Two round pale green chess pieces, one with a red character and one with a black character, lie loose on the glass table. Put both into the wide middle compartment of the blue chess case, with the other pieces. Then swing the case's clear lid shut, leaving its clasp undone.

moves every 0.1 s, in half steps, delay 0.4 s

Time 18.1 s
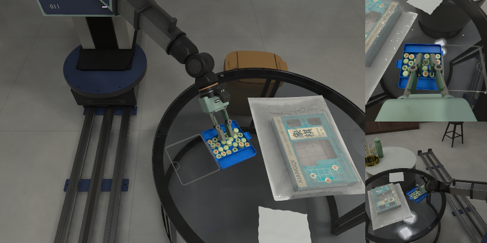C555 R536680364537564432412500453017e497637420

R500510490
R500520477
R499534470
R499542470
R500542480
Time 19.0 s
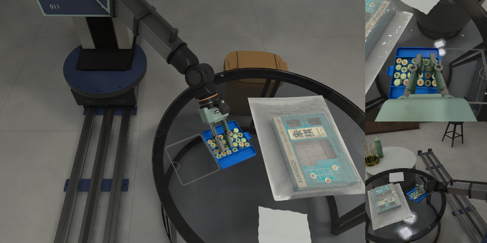C555 R535686358536564432412500453017e497642414

hold
hold
hold
hold
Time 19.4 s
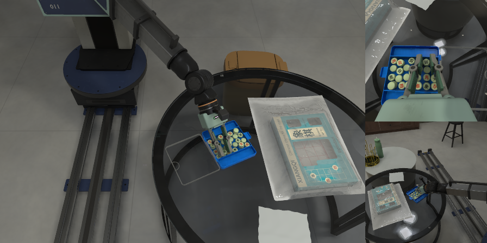C555 R535690357536564432411500453023e498646413

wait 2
R500484500
R497468500
R486448501
R468440502499500498497
R437454504497502500500
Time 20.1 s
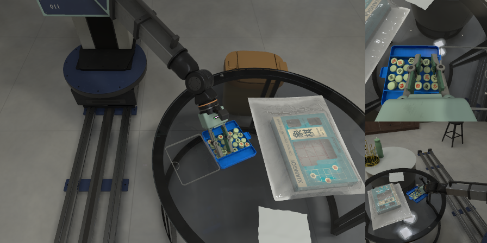C555 R535690357536564432411500454024e498646413

R410476505496504498492
R391500507496504498500
R384510508496504498500
R384514508496504498497
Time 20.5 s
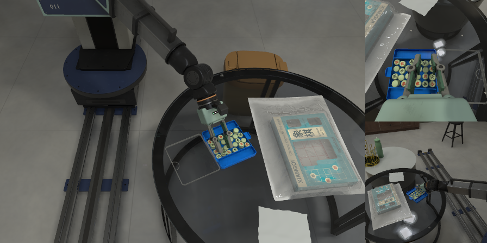C555 R533682357536564432411500454024e496640413

R384516508496504498500
R391516507
R401514507497504500500
R420512505
